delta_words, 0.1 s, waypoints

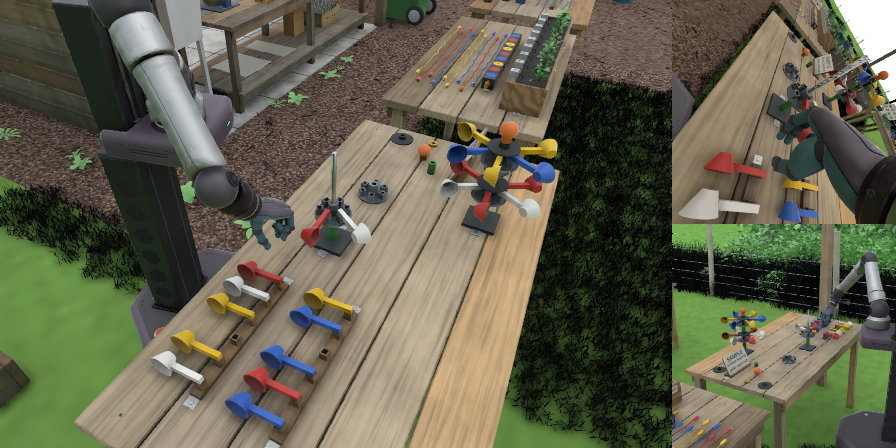R -124 698 735, 11 99 -7, 61 -1 79, 27, tips 15 26 124, 23 67 125, 6 68 126, -10 40 66, -22 39 60. Base. Camera 827, 1 66 75, 100 -2 0

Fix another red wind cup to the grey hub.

R left 31 down 56 near 20 tipnear 3 ccw 11 tipright 4 close 1t500500500i500500500m500501500r500501499l500500500 B500500500
